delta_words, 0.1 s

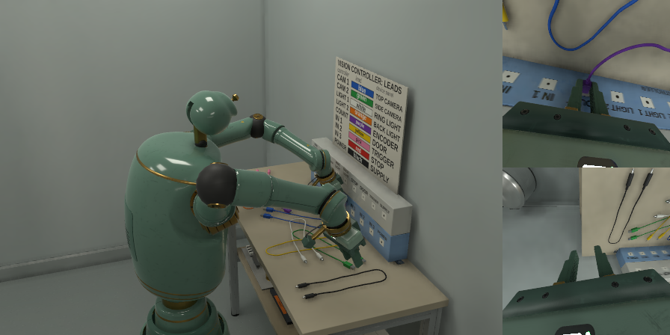R 242 749 1099, 37 91 22, -51 0 86, 31. L 307 906 1698, 40 91 13, -28 -1 96, 15. Base. Camera 1766, -1 40 91, 100 3 0

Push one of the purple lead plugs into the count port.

R right 0 L down 1 tipaway 0 open 14 B500500500
